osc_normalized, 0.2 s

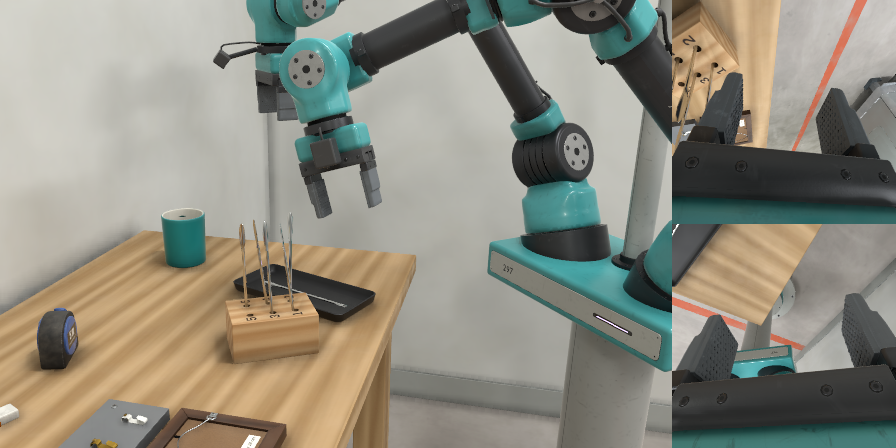R 618 -292 283, 0 0 -100, 0 -100 0, 94. L 651 76 204, -15 27 -95, -70 65 29, 66. Camera 1050 895 464, -40 -86 -31, -91 42 0

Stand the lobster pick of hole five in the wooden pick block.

[-0.030, -0.080, 0.002, 0.000, 0.000, 0.000, -1.00, -0.005, -0.199, -0.113, 0.145, -0.073, 0.335, -0.40]
